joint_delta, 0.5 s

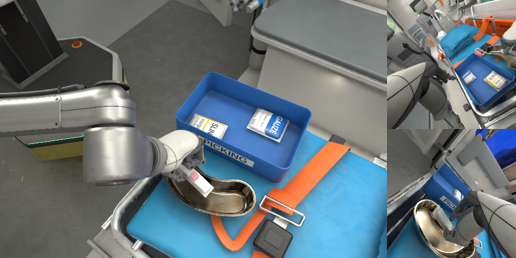R joints 66 34 -51 64 94 -62 -61, 795 -113 528, 22 3 -97, 4 100 4, 13, tips 15 30 134, 17 71 135, 7 48 68, -11 46 61. L joints 60 53 -40 121 52 -98 65, 651 198 719, 0 0 -100, -100 0 0, 104, tips 9 10 133, 25 -112 135, 6 -113 135, -11 -113 131. Torso joints 343. Camera 959 -301 1055, -34 44 -83, 81 58 -2

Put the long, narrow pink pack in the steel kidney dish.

R479476503451499508451487t499505499i500496499m500500503r500499502
